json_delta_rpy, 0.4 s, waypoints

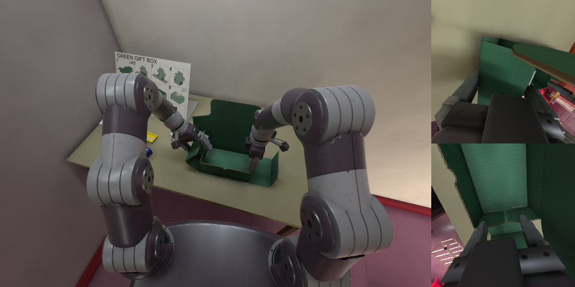R 419 -106 92, 0 1 -100, 99 -13 0, 73. L 452 121 85, -7 -50 -86, -11 -86 51, 94. Base. Head 6 53. Camera 15 8 711, 60 6 -80, 10 -100 0

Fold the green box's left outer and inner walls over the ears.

{"right": {"position": {"x": -1.0, "y": -0.6, "z": -8.8}, "rotation": {"roll": 0.0, "pitch": -0.3, "yaw": -0.3}, "grip": 0.78}, "left": {"position": {"x": -35.7, "y": -34.7, "z": 24.3}, "rotation": {"roll": -7.6, "pitch": 1.3, "yaw": 0.0}, "grip": 0.85}, "base": {"forward": 0.1, "left": -0.1, "turn_left": 0.0}}
